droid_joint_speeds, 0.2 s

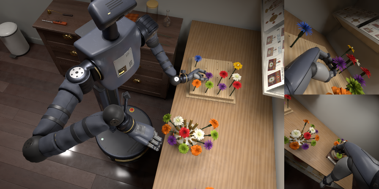R joints 91 70 -67 128 -93 77 -150, 442 -220 1240, 0 -1 -100, 87 49 0, 96, tips 15 -12 123, 21 106 124, 4 106 125, -13 107 122, -28 104 102. L joints -23 31 -14 96 109 72 17, 401 481 909, 95 31 -11, 30 -95 -8, 6, tips 15 -35 124, 23 -56 125, 7 -55 125, -9 -40 59, -21 -39 53. Torso joints 819. Base. Camera 650 -461 2076, -36 40 -84, 75 66 -1

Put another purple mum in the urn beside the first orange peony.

[0.00, 0.01, 0.00, 0.00, 0.00, 0.00, 0.00, 0.00, 0.000, 0.000, 0.000, 0.000, 0.000, 0.000, 0.000, 0.000, 0.000, 0.000, 0.000, 0.000, 0.000, 0.000, 0.000, -0.15, 0.13, 0.11, 0.46, 0.19, 0.09, -0.30, 1.00, 0.000, 0.000, 0.000, 0.000, 0.000, 0.000, 0.000, 0.000, 0.000, 0.000, 0.000, 0.000, 0.000, 0.000, 0.000, 0.001, 0.000, 0.000, 0.00]
